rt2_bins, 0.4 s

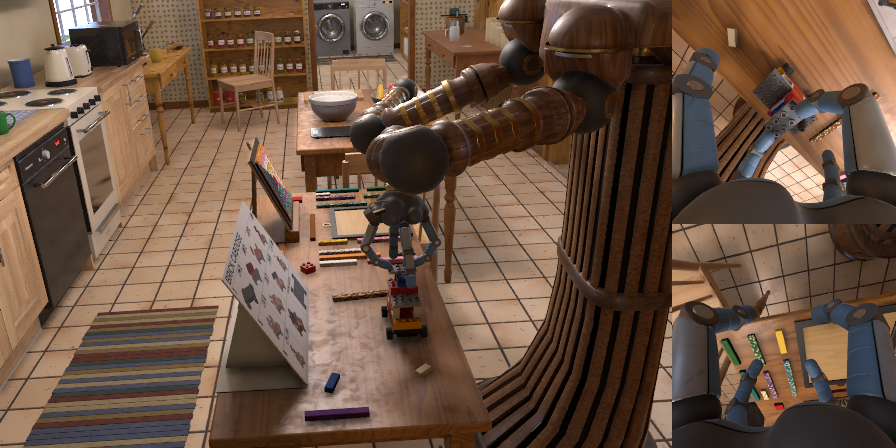R 372 -614 879, 0 1 -100, 78 62 0, 109, tips 0 -64 179, 63 0 179, 0 65 179, -65 0 179. L 432 171 919, -3 18 -98, 99 12 -1, 48, tips 0 34 164, 116 0 177, 0 -34 164, -115 0 177. Base. Camera 510 1501 1598, 5 -92 -39, -100 -3 -4

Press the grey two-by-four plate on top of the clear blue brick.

0 128 128 128 128 128 128 113 128 128 128 128 128 128 128 128 128 128 128 128 126 131 125 129 126 121 212 128 128 128 128 128 128 128 128 128 128 128 128 128 128 128
